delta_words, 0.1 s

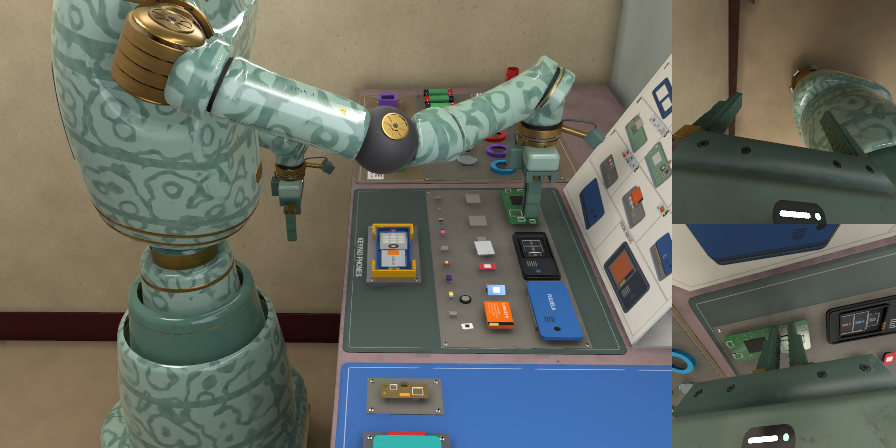R 299 609 1057, -1 100 -1, -5 -1 -100, 12. L -129 863 1463, -1 100 -1, -3 -1 -100, 110. Base. Camera 1433, -2 51 86, 100 4 0

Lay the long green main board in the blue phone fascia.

R up 4 tipaway 0 close 3 L right 0 B500500500
